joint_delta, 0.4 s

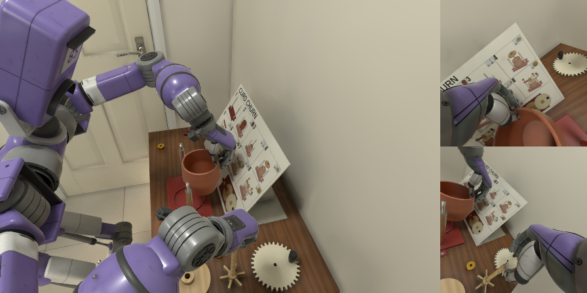R joints 131 79 -80 107 97 -66 -1, 518 -313 199, 5 3 -100, 86 50 6, 36, tips 15 21 124, 24 72 125, 6 72 125, -10 41 66. L joints 135 16 -88 94 75 -88 77, 540 -37 167, -17 1 -98, -98 1 17, 0, tips 17 -42 124, 26 -55 124, 4 -56 124, -12 -50 120. Torso joints 322. Base. Camera 431 -579 740, 15 72 -68, 98 -21 0

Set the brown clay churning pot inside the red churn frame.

R500500500501500500500500t500500500i500499500m500500500r500500500 L465522505598485549433500t503469484i494517492m500509496r500503499 B500500500
